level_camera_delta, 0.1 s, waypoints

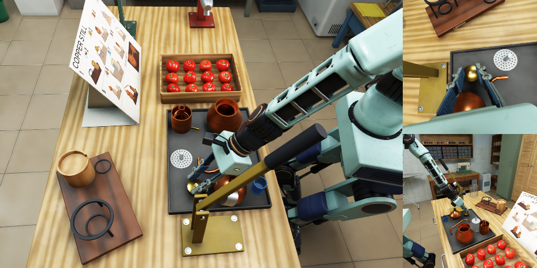R 32 720 347, -52 84 -14, -26 0 97, 34. Base. Camera 1597, 5 81 58, 100 -6 0

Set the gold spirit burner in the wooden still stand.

R500500501500500502500 B500500500
